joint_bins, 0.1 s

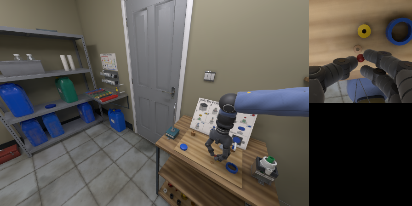R joints 113 14 -114 106 -69 16 -79, 697 42 88, -1 -4 -100, -19 -98 4, 6, tips 0 -16 176, 15 14 178, -15 10 177. Torso joints 573. Base. Camera 129 55 641, 70 57 -42, 63 -78 0

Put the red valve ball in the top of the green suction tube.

135 131 128 128 126 134 124 5 128 128 128 128 128 128 128 128 128 127 128 128 128
